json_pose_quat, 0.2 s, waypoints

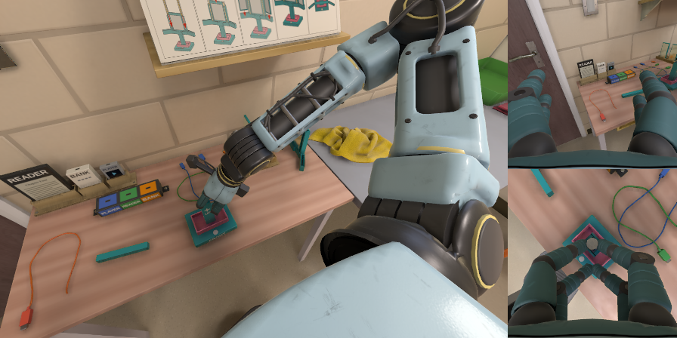R 400 -139 141, 37 29 -88, 58 -81 -2, 8, tips 19 -12 130, 19 12 131, -19 6 130, -19 -6 130. L 336 425 295, 84 -54 -7, -54 -83 -16, 112, tips 19 66 131, 19 -66 131, -19 -66 131, -19 66 131. Base. Head -39 50. Camera 112 -48 594, 50 -41 -76, -63 -78 0
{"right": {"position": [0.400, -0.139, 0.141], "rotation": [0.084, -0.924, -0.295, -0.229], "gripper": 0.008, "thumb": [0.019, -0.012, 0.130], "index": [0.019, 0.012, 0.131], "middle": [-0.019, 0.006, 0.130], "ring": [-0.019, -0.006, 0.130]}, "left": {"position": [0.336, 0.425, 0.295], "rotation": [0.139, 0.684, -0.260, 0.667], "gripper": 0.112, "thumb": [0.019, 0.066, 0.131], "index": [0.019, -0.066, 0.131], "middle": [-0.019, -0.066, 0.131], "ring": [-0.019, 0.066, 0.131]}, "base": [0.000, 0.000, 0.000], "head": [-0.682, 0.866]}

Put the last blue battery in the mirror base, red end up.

{"right": {"position": [0.400, -0.140, 0.134], "rotation": [0.090, -0.924, -0.294, -0.229], "gripper": 0.000, "thumb": [0.019, -0.002, 0.127], "index": [0.019, -0.004, 0.123], "middle": [-0.019, -0.007, 0.123], "ring": [-0.019, 0.007, 0.123]}, "left": {"position": [0.336, 0.424, 0.295], "rotation": [0.138, 0.684, -0.260, 0.667]}, "head": [-0.674, 0.867]}
